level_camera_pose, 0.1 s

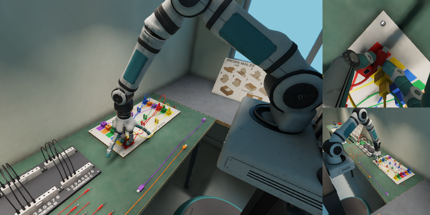R -130 567 576, 0 100 0, -68 0 73, 83, tips 0 -14 148, 111 -36 130, 11 12 148, -69 95 129, -110 -36 131. Base. Camera 1367, 4 54 84, 100 -7 0
R467642394500600500432500573083t500500500i500500500m500500500r500500500l500500500 B500500500

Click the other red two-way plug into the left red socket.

R467643394500600500432500573068t500503495i500501500m497493496l498499498
